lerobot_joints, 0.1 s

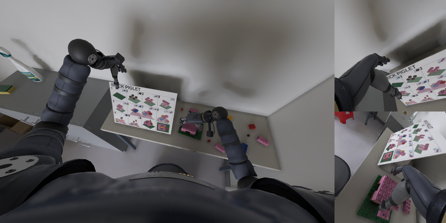R joints 4 17 -16 105 47 -81 -54, 417 -111 854, 1 -1 -100, 26 97 0, 96, tips 15 -12 123, 24 106 124, 6 106 125, -10 40 66, -21 39 60. L joints 35 42 -17 117 40 -98 31, 535 282 1110, 0 0 -100, -100 0 0, 96, tips 15 12 123, 21 -106 124, 4 -106 125, -13 -107 122, -28 -104 102. Torso joints 811. Base. Camera 118 6 1507, 52 5 -85, 9 -100 0
{"right_j1.pos": 4.4, "right_j2.pos": 16.8, "right_j3.pos": -16.4, "right_j4.pos": 104.6, "right_j5.pos": 47.3, "right_j6.pos": -81.0, "right_j7.pos": -53.8, "right_grip.pos": 100, "right_thumb_x.pos": 15.1, "right_thumb_y.pos": -12.4, "right_thumb_z.pos": 122.6, "right_index_x.pos": 23.7, "right_index_y.pos": 105.6, "right_index_z.pos": 124.3, "right_middle_x.pos": 6.2, "right_middle_y.pos": 106.1, "right_middle_z.pos": 125.1, "right_ring_x.pos": -9.7, "right_ring_y.pos": 40.1, "right_ring_z.pos": 65.9, "right_little_x.pos": -20.9, "right_little_y.pos": 39.4, "right_little_z.pos": 59.7, "left_j1.pos": 35.4, "left_j2.pos": 42.4, "left_j3.pos": -17.3, "left_j4.pos": 117.2, "left_j5.pos": 39.9, "left_j6.pos": -97.7, "left_j7.pos": 30.6, "left_grip.pos": 100, "left_thumb_x.pos": 15.1, "left_thumb_y.pos": 12.0, "left_thumb_z.pos": 123.1, "left_index_x.pos": 21.1, "left_index_y.pos": -105.7, "left_index_z.pos": 124.2, "left_middle_x.pos": 4.0, "left_middle_y.pos": -106.2, "left_middle_z.pos": 125.3, "left_ring_x.pos": -12.5, "left_ring_y.pos": -106.9, "left_ring_z.pos": 121.5, "left_little_x.pos": -28.1, "left_little_y.pos": -104.4, "left_little_z.pos": 102.2, "t1.pos": 810.9, "forward.pos": 0.0, "left.pos": 0.0, "turn_left.pos": 0.0}

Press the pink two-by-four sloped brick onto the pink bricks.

{"right_j1.pos": 4.5, "right_j2.pos": 16.8, "right_j3.pos": -16.6, "right_j4.pos": 104.6, "right_j5.pos": 47.2, "right_j6.pos": -80.9, "right_j7.pos": -53.7, "right_grip.pos": 100, "right_thumb_x.pos": 14.7, "right_thumb_y.pos": -11.7, "right_thumb_z.pos": 123.0, "right_index_x.pos": 23.4, "right_index_y.pos": 105.8, "right_index_z.pos": 124.4, "right_middle_x.pos": 6.2, "right_middle_y.pos": 105.9, "right_middle_z.pos": 125.1, "right_ring_x.pos": -9.7, "right_ring_y.pos": 40.1, "right_ring_z.pos": 65.5, "right_little_x.pos": -20.7, "right_little_y.pos": 39.4, "right_little_z.pos": 59.8, "left_j1.pos": 35.3, "left_j2.pos": 42.4, "left_j3.pos": -17.3, "left_j4.pos": 117.2, "left_j5.pos": 39.9, "left_j6.pos": -97.7, "left_j7.pos": 30.6, "left_grip.pos": 100, "left_thumb_x.pos": 15.1, "left_thumb_y.pos": 12.0, "left_thumb_z.pos": 123.1, "left_index_x.pos": 21.1, "left_index_y.pos": -105.7, "left_index_z.pos": 124.2, "left_middle_x.pos": 4.0, "left_middle_y.pos": -106.2, "left_middle_z.pos": 125.3, "left_ring_x.pos": -12.5, "left_ring_y.pos": -106.9, "left_ring_z.pos": 121.5, "left_little_x.pos": -28.1, "left_little_y.pos": -104.4, "left_little_z.pos": 102.2, "t1.pos": 810.9, "forward.pos": 0.1, "left.pos": 0.0, "turn_left.pos": 0.0}
